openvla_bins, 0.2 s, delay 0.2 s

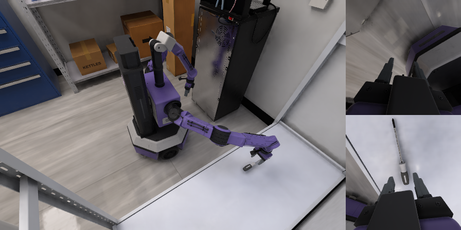R 565 298 1114, 0 66 75, 46 67 -59, 51. L 128 -198 1506, -14 72 68, -36 60 -71, 51. Base. Camera 1312, -3 -65 -76

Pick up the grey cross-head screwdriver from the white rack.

129 144 147 128 128 128 139 128 128 128 128 128 128 139 128 128 128
